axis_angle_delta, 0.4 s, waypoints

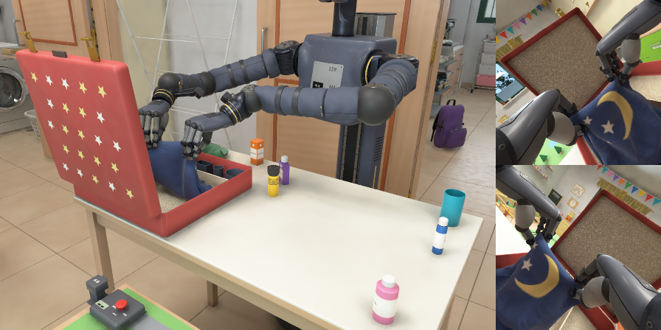R 697 -113 158, 34 27 -90, 70 56 44, 1, tips 15 36 124, 21 53 126, 4 52 128, -13 47 122, -27 49 109. L 666 15 157, 43 -9 -90, -88 18 -44, 0, tips 16 -34 124, 22 -51 126, 3 -46 125, -12 -47 122, -28 -49 109. Base. Camera 1171 861 533, -59 -71 -38, -77 64 0

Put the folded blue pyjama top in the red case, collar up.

right position: 2.3 0.4 -2.4; gripper: 0.0; thumb: 0.5 3.8 -2.0; index: -0.2 -2.5 -1.2; middle: 0.1 -1.6 -1.0; ring: 0.0 0.0 0.0; little: 0.0 0.0 0.0
left position: 2.4 0.4 -2.4; rotation: -0.55 -0.83 -0.04 0.1; thumb: 0.4 -3.6 -1.8; index: -0.4 2.4 -1.2; middle: 0.3 0.9 -0.5; ring: 0.0 0.0 0.0; little: 0.0 0.0 0.0
